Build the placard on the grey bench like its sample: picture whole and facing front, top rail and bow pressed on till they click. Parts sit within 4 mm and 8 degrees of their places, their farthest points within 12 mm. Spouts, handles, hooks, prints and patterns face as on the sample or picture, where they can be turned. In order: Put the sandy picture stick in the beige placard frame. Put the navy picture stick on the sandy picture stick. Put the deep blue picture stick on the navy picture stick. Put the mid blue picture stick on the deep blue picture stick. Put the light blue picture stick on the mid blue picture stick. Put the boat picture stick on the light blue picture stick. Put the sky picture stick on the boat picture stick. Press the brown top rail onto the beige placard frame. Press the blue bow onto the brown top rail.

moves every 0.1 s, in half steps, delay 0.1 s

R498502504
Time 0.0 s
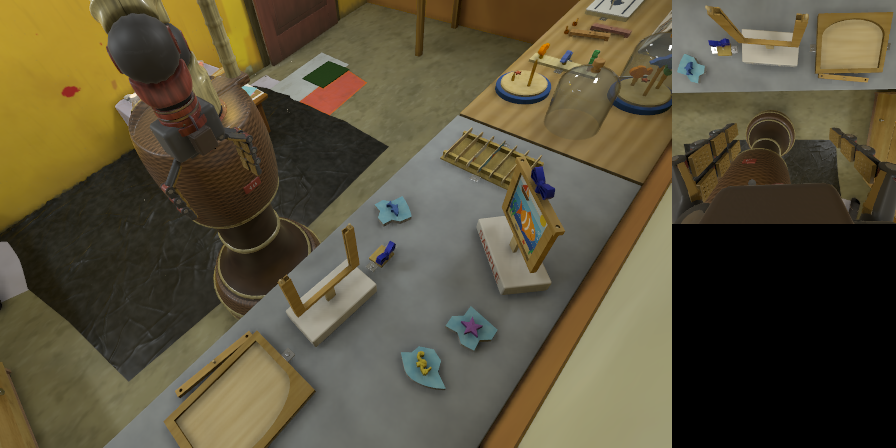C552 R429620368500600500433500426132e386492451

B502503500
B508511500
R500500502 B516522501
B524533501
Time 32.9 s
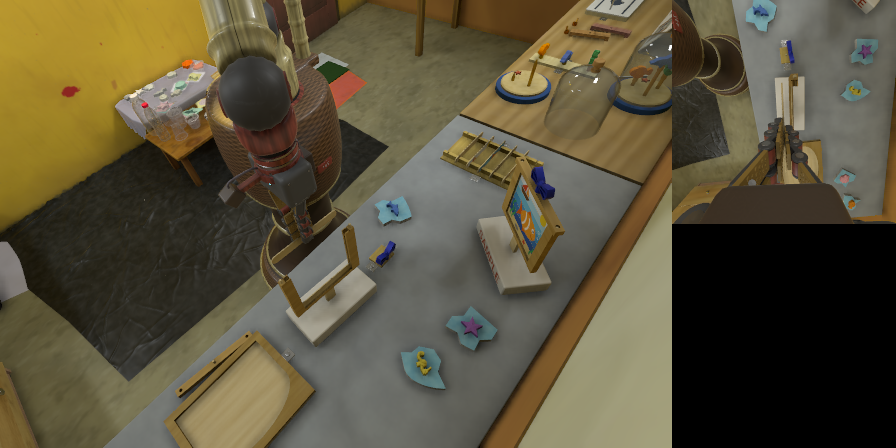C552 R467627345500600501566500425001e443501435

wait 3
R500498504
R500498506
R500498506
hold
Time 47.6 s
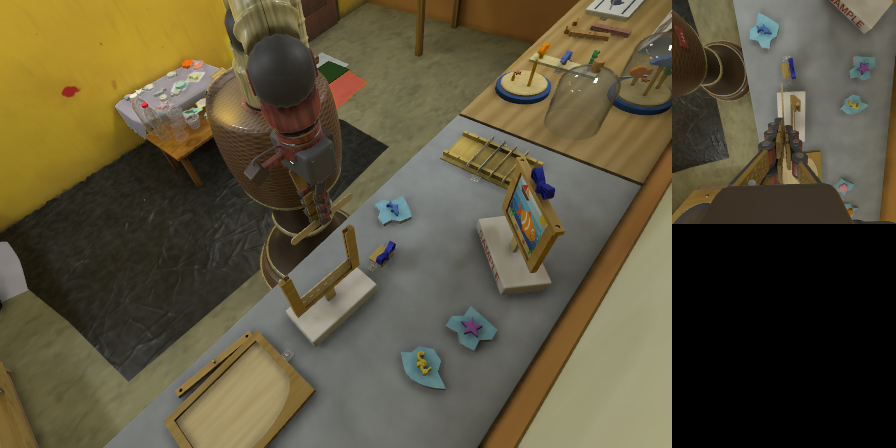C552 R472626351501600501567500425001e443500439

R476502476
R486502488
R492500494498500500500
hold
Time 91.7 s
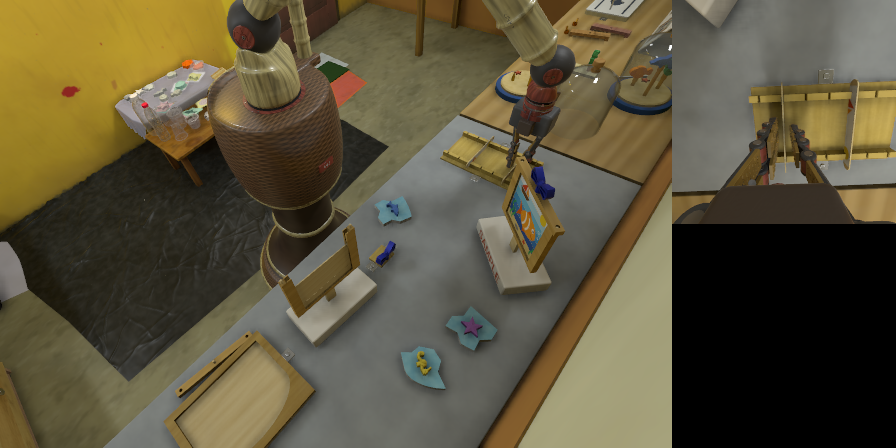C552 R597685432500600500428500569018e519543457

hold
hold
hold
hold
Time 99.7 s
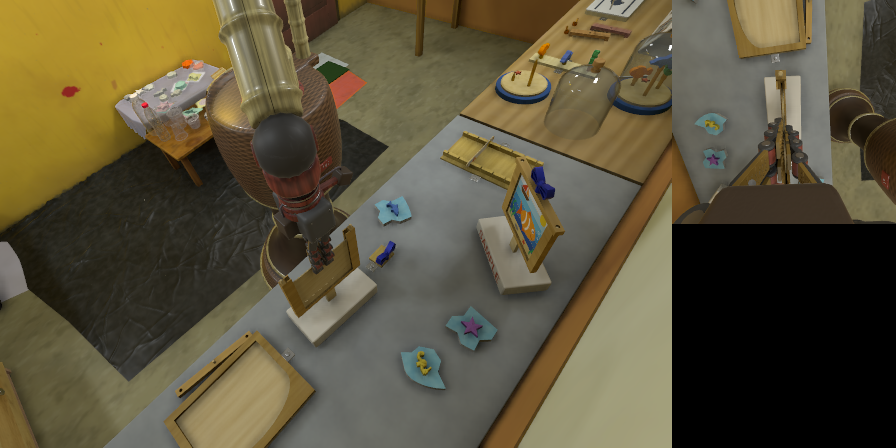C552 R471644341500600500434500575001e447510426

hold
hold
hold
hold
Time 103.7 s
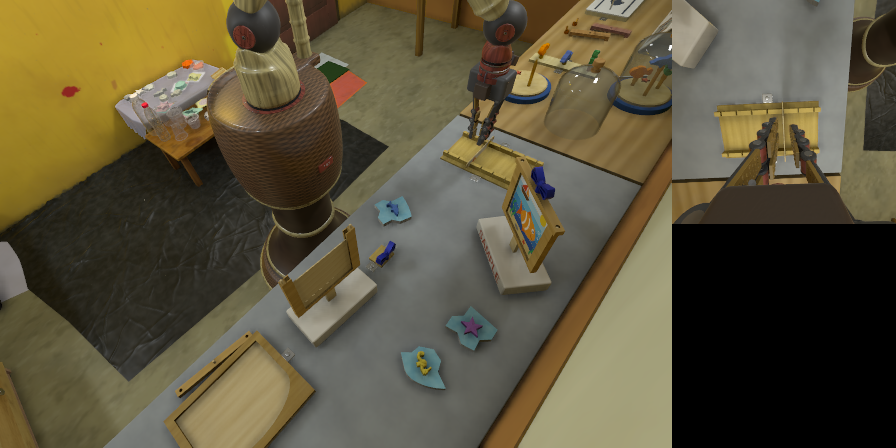C552 R575668446499600499428499569018e502521467

R522538524
R508532510
R500520502
R498510500
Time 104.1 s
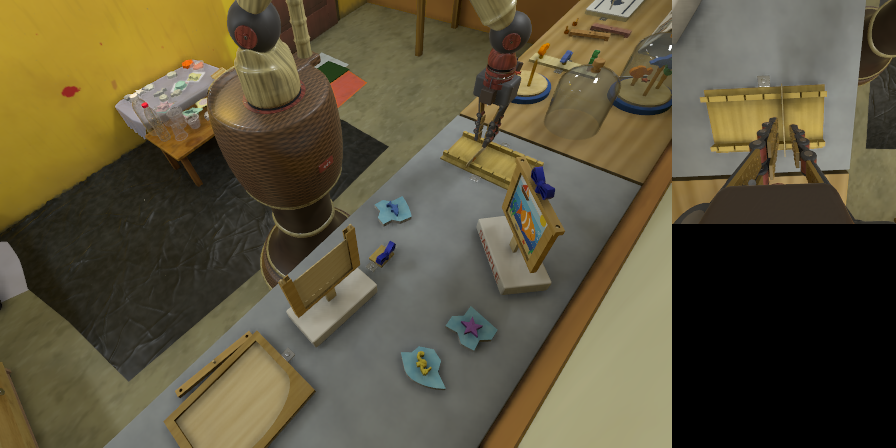C552 R579675450499600500428500569018e506526468

hold
hold
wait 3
R496500498
R494500496
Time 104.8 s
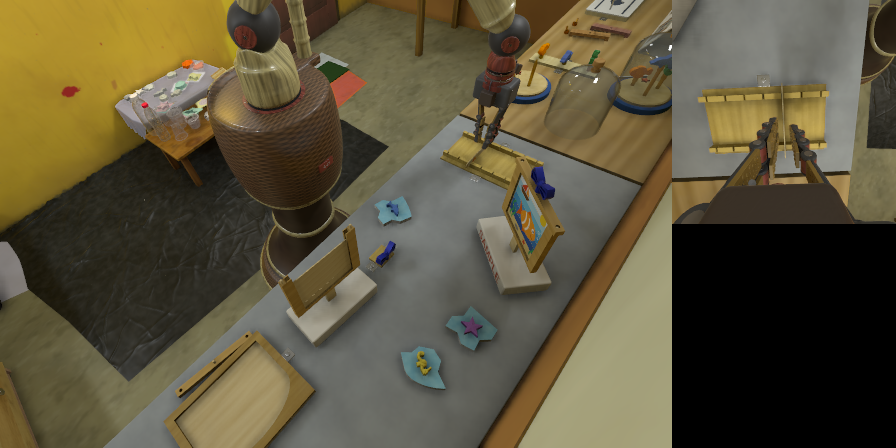C552 R579676450499600500428500569018e507526468

hold
hold
R498498502
hold
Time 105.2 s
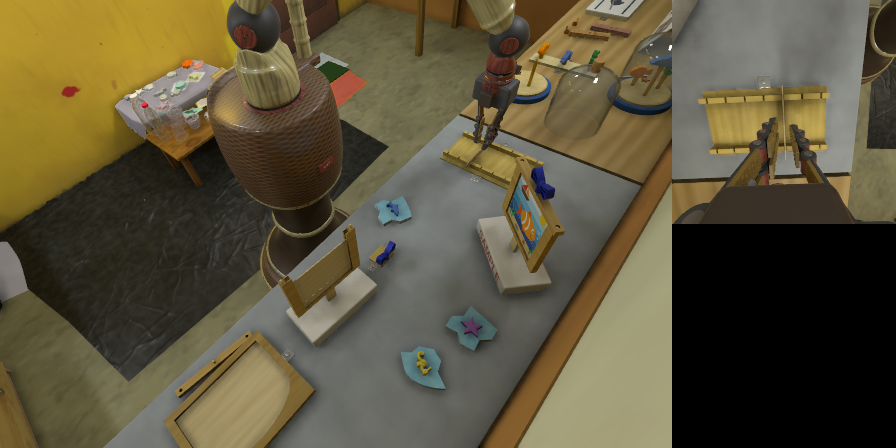C552 R578676449499600500428500569018e506526467

hold
hold
hold
R498506500
R498516502500498498500
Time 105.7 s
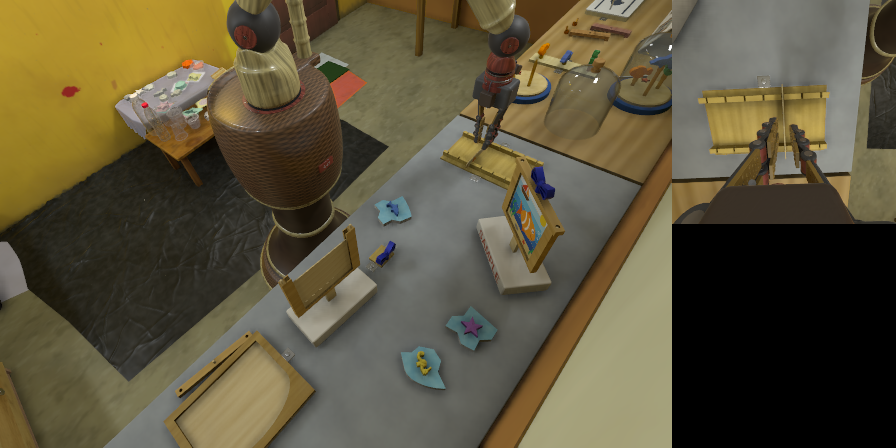C552 R578676449500600500428500569018e507527467

R498528504
R498532502
R496528502
R496522500500500500500
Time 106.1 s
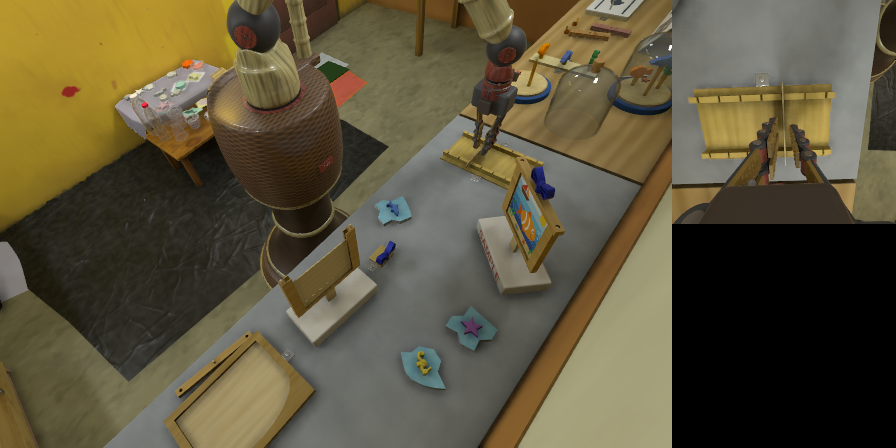C552 R578683450500600500427500569018e510531467

R498512500
R498506500
hold
hold
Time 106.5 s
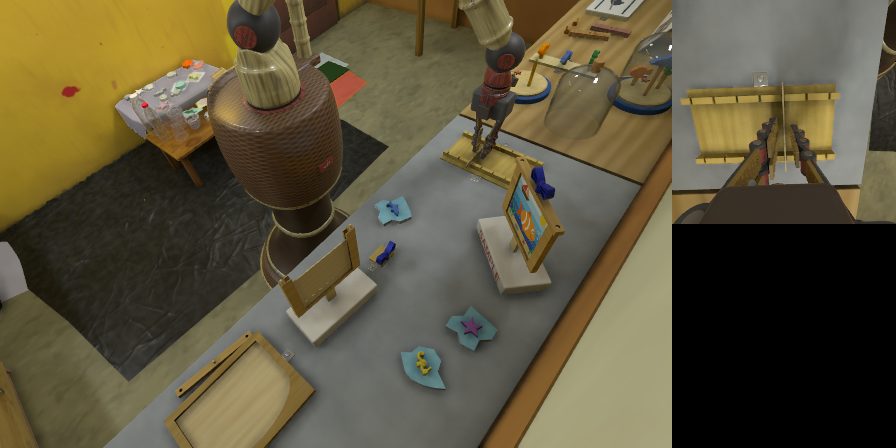C552 R579685450500600500427500569018e511532467

R496498500500500500482
hold
hold
hold
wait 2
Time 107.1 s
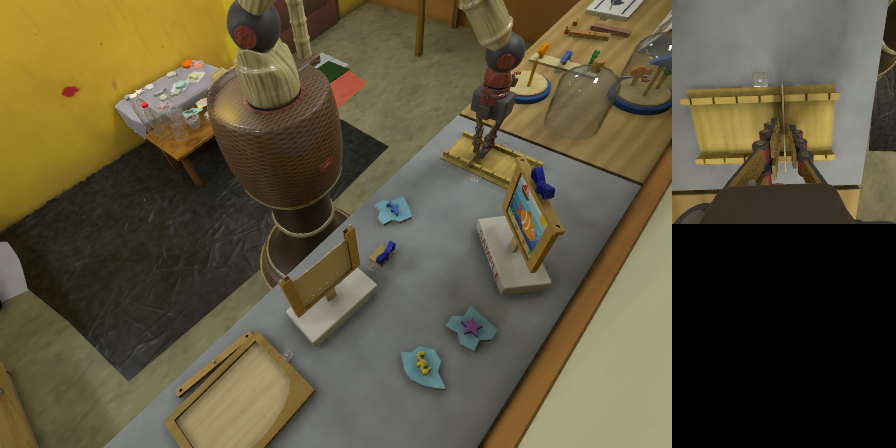C552 R579685450500600500427500569004e511532467

hold
hold
hold
hold
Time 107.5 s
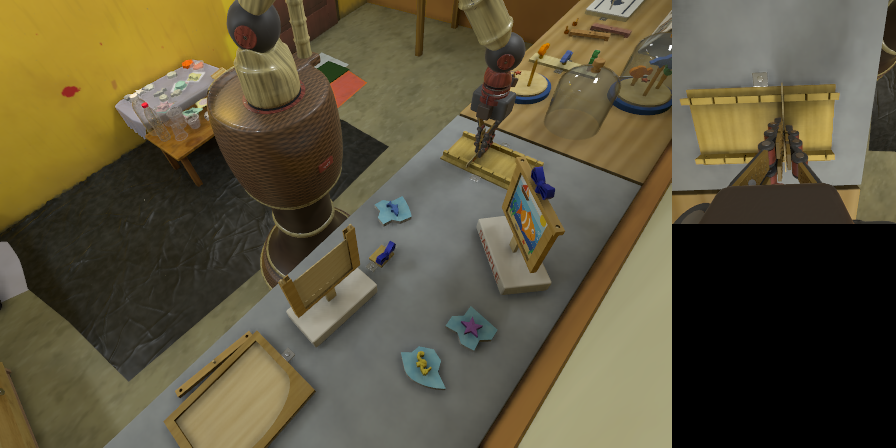C552 R579685450500600500427500569001e511532467

R498486502
R496470500
R494448498
R490432494
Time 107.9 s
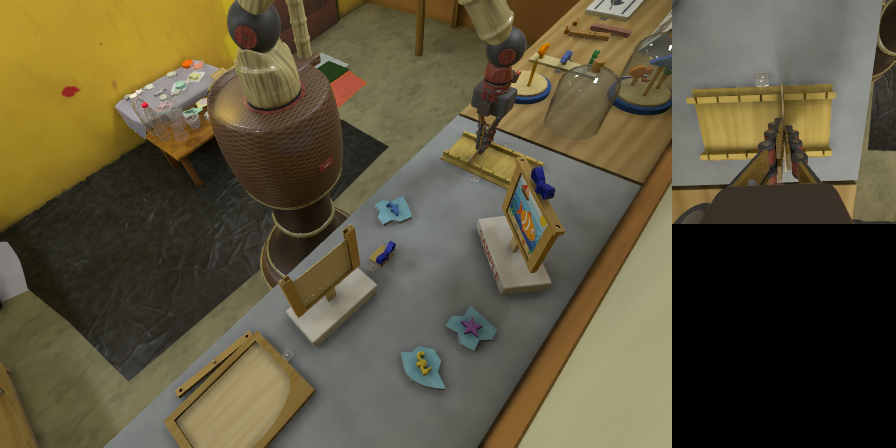C552 R578679450500600500427500569001e508528467

R482428486500492500500
R472434476500484500500
R462448468500474502500
R458460462500466502500
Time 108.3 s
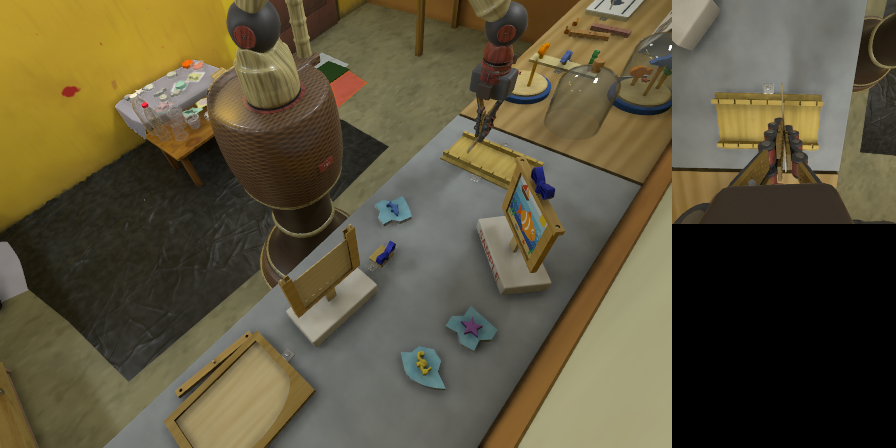C552 R573665445500600500420500560001e498518466

R456468458500462502500
R452472456500462500500
R452474458500462500500
R450474458500462502500
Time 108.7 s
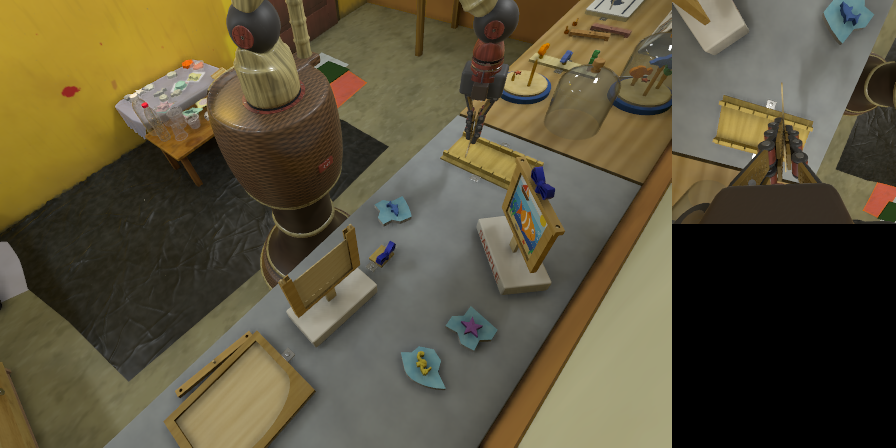C552 R563659435501600500406500534001e490513463

R452472456498462502500
R452472456498462500500
R452472458500462500500
R452474456500462500500
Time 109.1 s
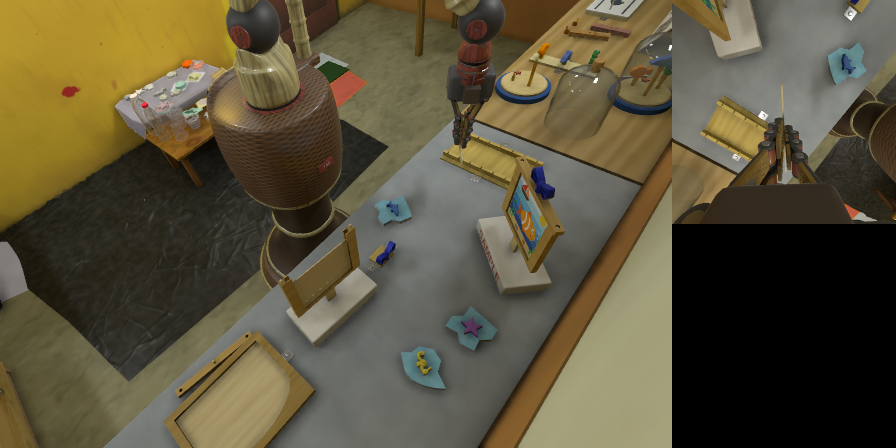C552 R553653426501600500400501506001e482508461

R452474456500462502500
R452474456498462502500
R452474458498462502500
R450474458500462500500
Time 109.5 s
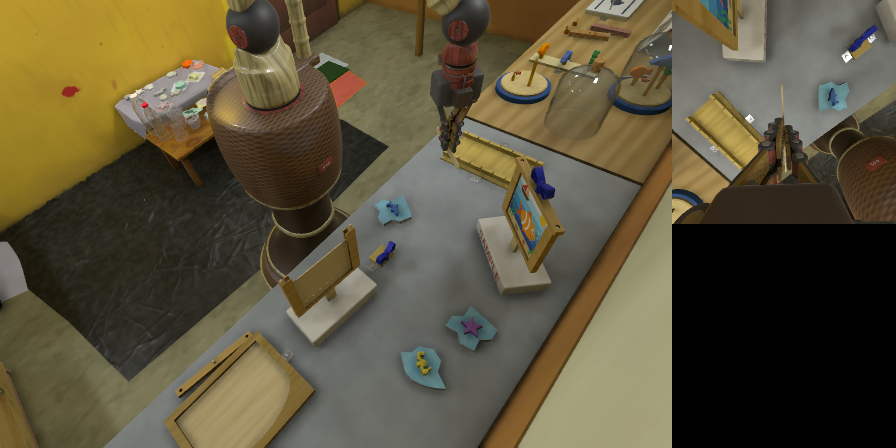C552 R543648416500600500403500477001e474504459

R450472456500462500500
R452472456500462500500
R452474456500462502500
R452474456498462502500
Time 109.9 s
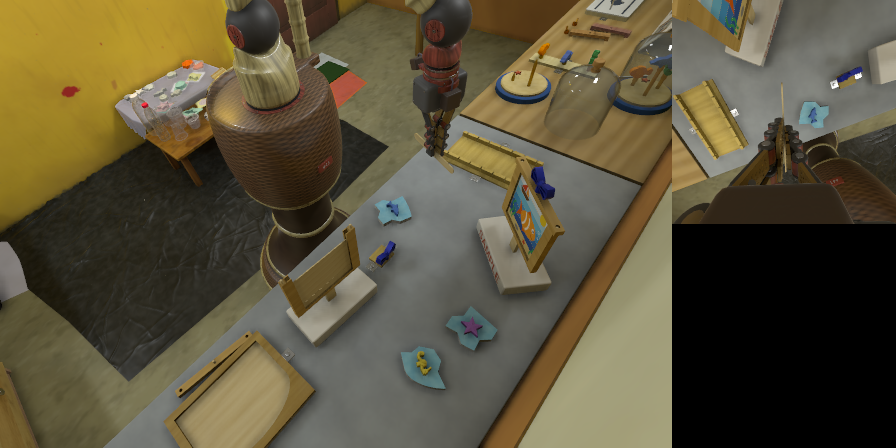C552 R533642407501600501413501450001e466501457

R452474456498462502500
R452472458500462500500
R452472458500462500500
R450474456500462500500
